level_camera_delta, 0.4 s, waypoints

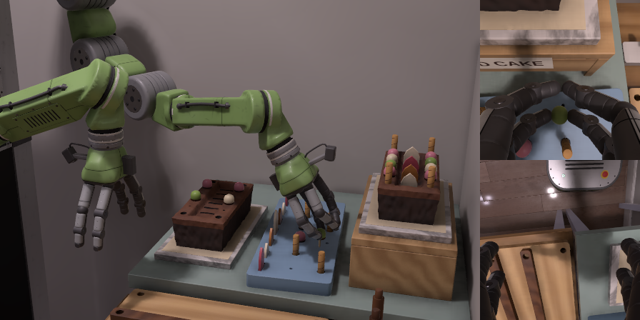R -231 471 1030, 0 100 0, 36 0 93, 126, tips 18 -74 147, 18 74 147, -18 74 147, -18 -74 147. L 164 498 1083, 51 85 -16, -31 0 -95, 1, tips 18 9 144, 18 -7 144, -18 -16 146, -18 16 146. Base. Camera 587, 0 32 95, 100 0 0

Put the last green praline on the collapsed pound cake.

R500499501500500500500 L440472551500561501500t500500500i500500500m500509497r500491497 B500500500
